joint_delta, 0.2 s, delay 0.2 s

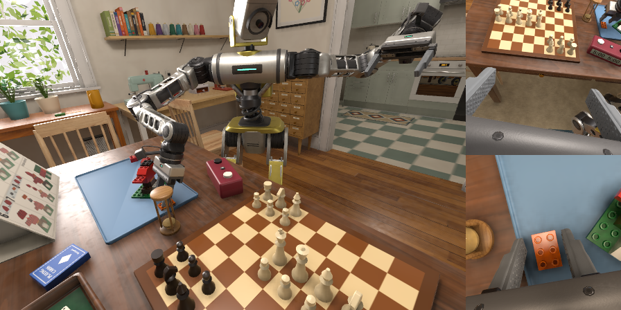R joints 64 36 -80 92 -135 87 94, 526 -203 36, 33 -24 -91, -59 -81 0, 44. L joints 102 126 -71 115 -46 80 -45, 266 434 352, 62 -50 -61, -65 -76 -4, 110. Torso joints 360. Base. Camera 986 155 428, -87 -23 -43, -23 97 -6

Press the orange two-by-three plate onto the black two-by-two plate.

R488495494488489485503494 B500500500
